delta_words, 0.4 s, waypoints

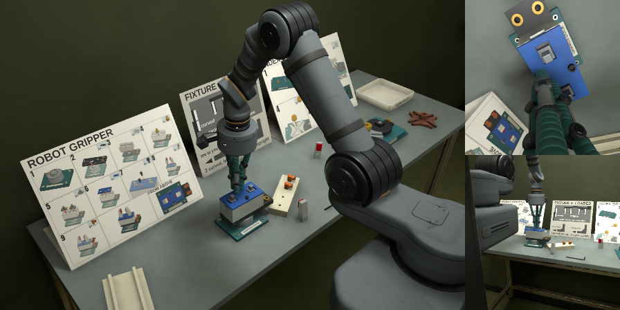R 6 763 890, 0 100 0, 80 0 -59, 8. Base. Camera 884, -1 59 80, 100 1 0

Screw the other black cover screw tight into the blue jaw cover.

R ccw 1 close 8
